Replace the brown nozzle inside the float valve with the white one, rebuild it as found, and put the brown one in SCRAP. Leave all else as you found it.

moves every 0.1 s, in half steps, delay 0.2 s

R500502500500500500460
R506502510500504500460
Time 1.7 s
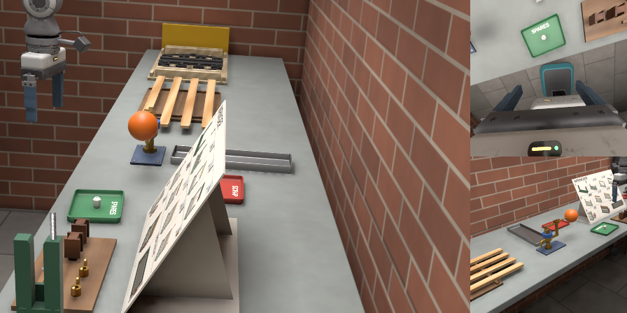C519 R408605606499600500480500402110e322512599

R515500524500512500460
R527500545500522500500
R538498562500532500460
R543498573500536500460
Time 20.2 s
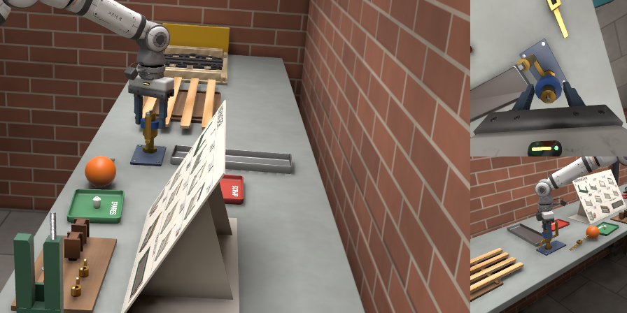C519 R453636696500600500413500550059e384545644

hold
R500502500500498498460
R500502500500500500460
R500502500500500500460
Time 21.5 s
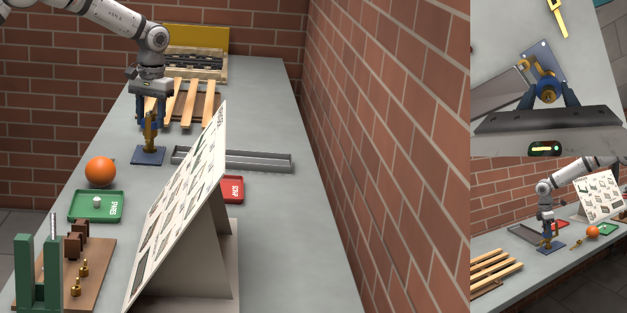C519 R453636696500600500405500533049e384545644

R500500502498386500500
R498500500498386500500
R498500500498384500500
R498500500498384500500
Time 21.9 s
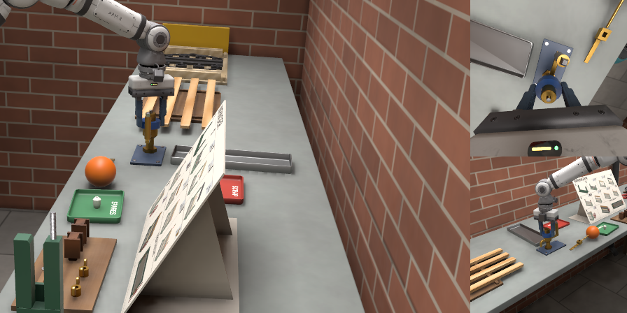C519 R453636696500600500411500454049e384545643

R498500500498384498500
R498500500498386498500
R498500500498386498500
R498498500498386498500
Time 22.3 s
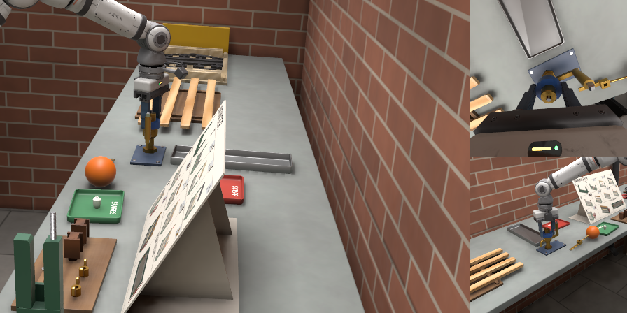C519 R453636696499600500474500403049e384545643

R498498500498384498500
R498498500498384498500
R498498500498384498500
R498498500498386498500
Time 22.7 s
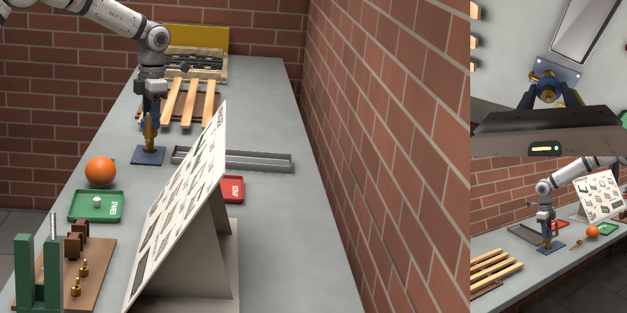C519 R453636696499600500553501415049e384545643

R498498500498386498500
R498498500498386498500
R498498500498384498500
R500496500500384498500
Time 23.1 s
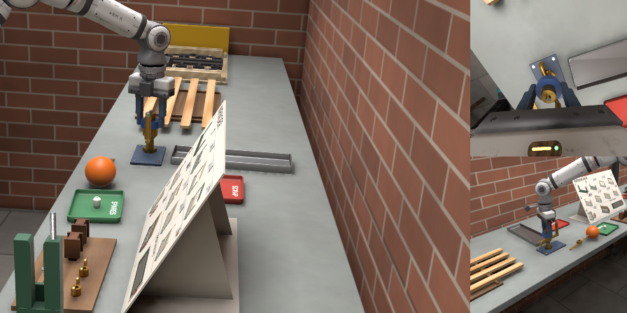C519 R453636696499600500598501481049e384545644

R500496500500386498500
R500496500500386498500
R500496500500384498500
R500496500500384498500
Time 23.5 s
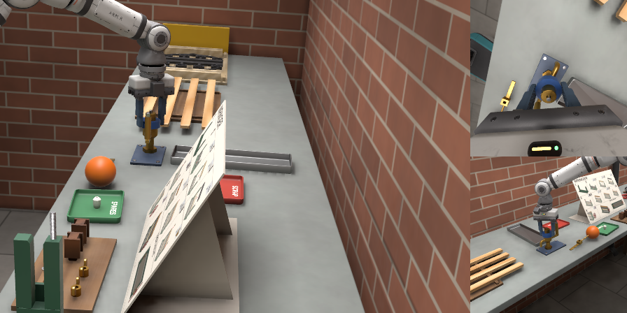C519 R453636696499600500581501559049e384545644

R500496500500386498500
R500496500500386498500
R500496500500392498500
R500496500500430498500
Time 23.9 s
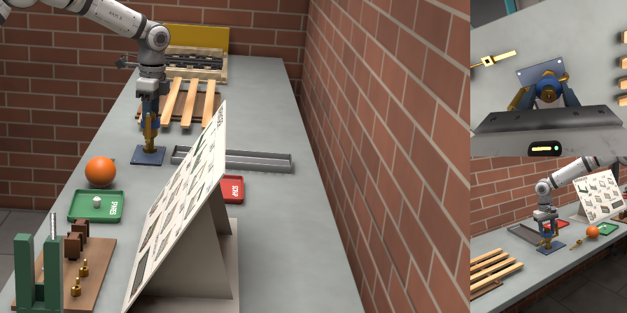C519 R453636696499600500511500599049e384545644

hold
hold
hold
R500496500500500498510
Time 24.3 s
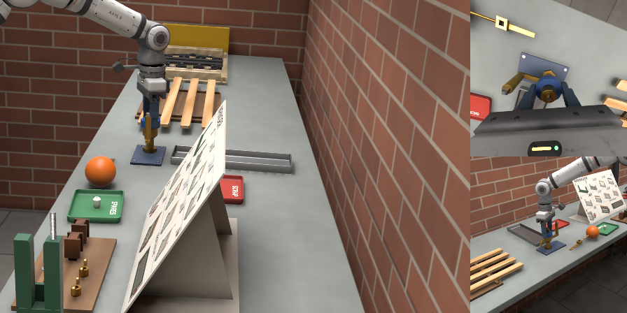C519 R453636696499600500461500592049e384545644

hold
hold
hold
hold
hold
